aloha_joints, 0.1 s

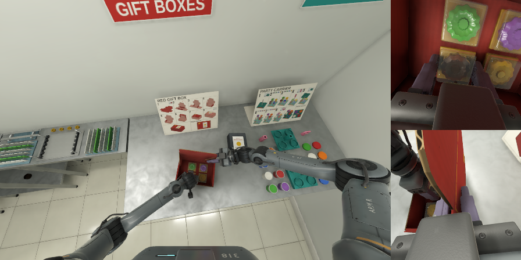R joints 59 48 -114 95 -6 21 41, 377 -84 1034, 1 84 -53, 100 -1 0, 19. L joints 0 16 -57 89 -4 -70 55, 290 29 884, 17 -2 -98, -13 -99 0, 57. Torso joints 697. Base. Head 0 66. Camera 220 0 1807, 41 0 -91, 0 -100 0
[0.008, 0.284, -0.988, 1.559, -0.077, -1.213, 0.961, 0.61, 1.033, 0.842, -1.985, 1.665, -0.113, 0.365, 0.710, 0.21, 0.697, 0.000, 0.000, 0.000, -0.001, 1.151]

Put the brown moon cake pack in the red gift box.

[0.008, 0.285, -0.989, 1.551, -0.075, -1.200, 0.961, 0.77, 1.033, 0.842, -1.985, 1.665, -0.112, 0.365, 0.710, 0.20, 0.697, 0.000, 0.000, 0.000, -0.002, 1.151]
